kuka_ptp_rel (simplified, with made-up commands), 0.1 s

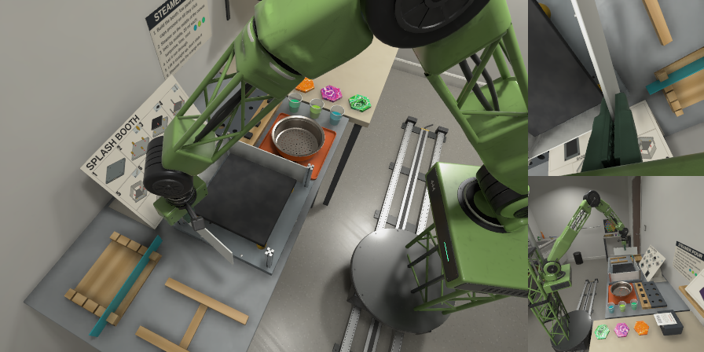R joints -12 41 101 -2 36 47, 860 163 227, 4 -1 -100, 56 83 1, 2. Torso joints 728. Base. Camera 646 458 938, 5 -53 -84, -99 -12 2

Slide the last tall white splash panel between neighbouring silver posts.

PTP_REL {A1 0.20, A2 -0.72, A3 2.44, A4 0.26, A5 -1.81, A6 -4.48}
GRIP(0.0)
